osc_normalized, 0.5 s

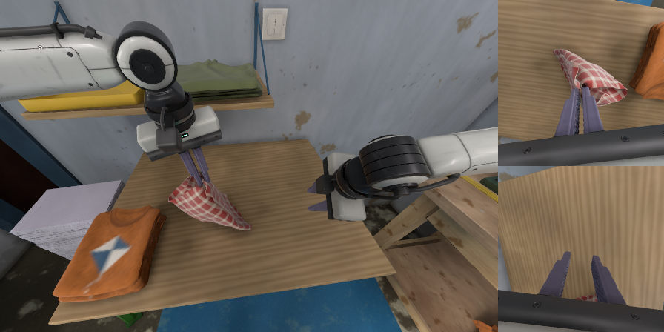R 409 -214 996, 43 0 -90, -89 17 -42, 39. L 439 77 1081, 14 -5 -99, -32 94 -9, 7. Base. Head -6 43. Camera 153 -8 1379, 73 -7 -68, -10 -100 0

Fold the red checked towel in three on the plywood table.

[0.000, 0.000, 0.000, 0.000, 0.000, 0.000, 0.39, -0.044, 0.025, 0.225, -0.008, 0.014, 0.154, 0.94, 0.000, 0.000, 0.000, 0.000, 0.000]
